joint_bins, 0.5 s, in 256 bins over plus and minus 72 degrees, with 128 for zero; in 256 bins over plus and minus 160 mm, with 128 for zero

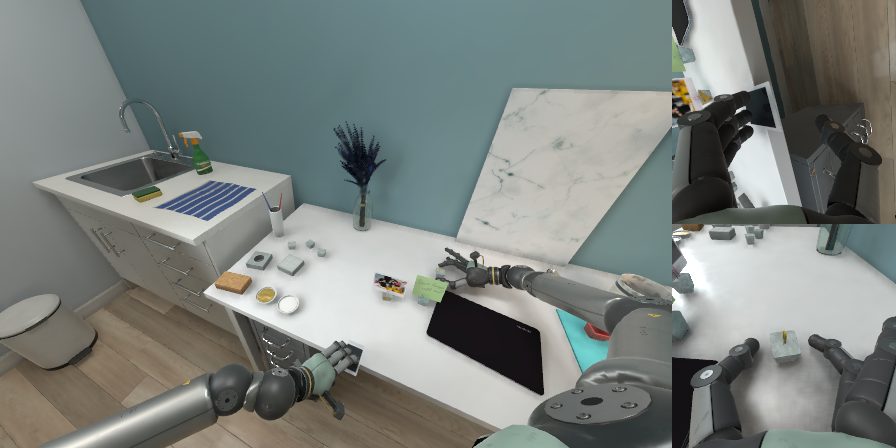R joints 23 74 -59 50 4 61 148, 537 -615 23, 72 57 -40, 65 -75 10, 57, tips 0 -39 145, 23 103 129, 0 36 146, -23 100 131. L joints 50 27 -90 115 -29 -38 68, 384 -141 -8, 24 -67 -71, -24 66 -71, 74, tips 0 46 145, 23 -45 147, 0 -45 147, -23 -45 147. Torso joints 658. Camera 136 -35 652, 76 -30 -57, -36 -93 0

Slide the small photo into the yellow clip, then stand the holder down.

127 128 129 128 128 127 129 92 128 134 128 128 128 128 128 122 128 128 127 129 112 139 123 126 174 151 89 125 128 122 128 128 134 128 128 134 128 128 134 128 128
